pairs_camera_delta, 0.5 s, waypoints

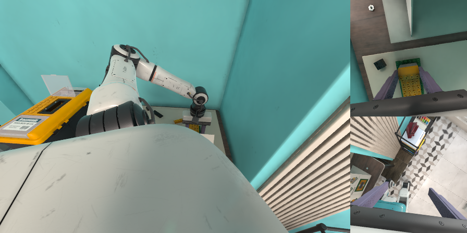R 303 238 9, 0 77 64, 29 61 -74, 128. L 100 115 691, 0 77 64, -99 -7 9, 63. Base. Head 73 40. Camera 607, 0 -77 -64

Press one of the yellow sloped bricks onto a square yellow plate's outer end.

R: position x=+1 y=-2 z=+1 rotation rx=-0.1 ry=+0.0 rz=+0.0 | L: position x=+0 y=-1 z=-1 rotation rx=-0.2 ry=+0.0 rz=-0.1 grip=+15 | base forward=+0 left=+0 turn_left=+0.0
